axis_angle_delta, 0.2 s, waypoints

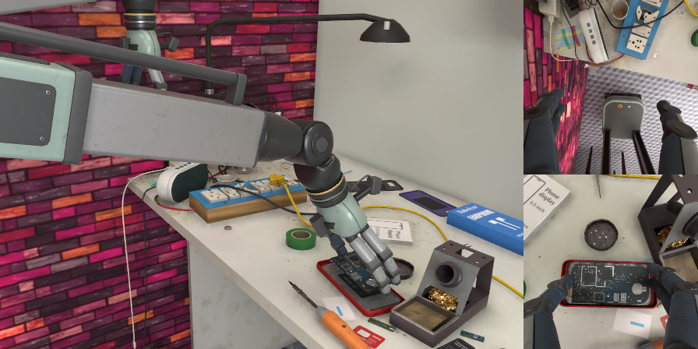R 744 -297 40, 44 -17 -88, -27 -96 5, 103, tips 0 -61 145, 12 58 147, -12 61 147. L 635 173 239, 0 0 -100, 0 -100 0, 126, tips 0 75 145, 12 -74 147, -12 -74 147. Camera 148 -692 440, 64 69 -34, 73 -68 1

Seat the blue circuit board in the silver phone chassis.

right position: 0.0 0.0 0.0; gripper: 10.2; thumb: 0.0 0.1 0.0; index: 0.0 0.1 0.0; middle: 0.0 -0.3 0.1
left position: 0.0 0.0 0.0
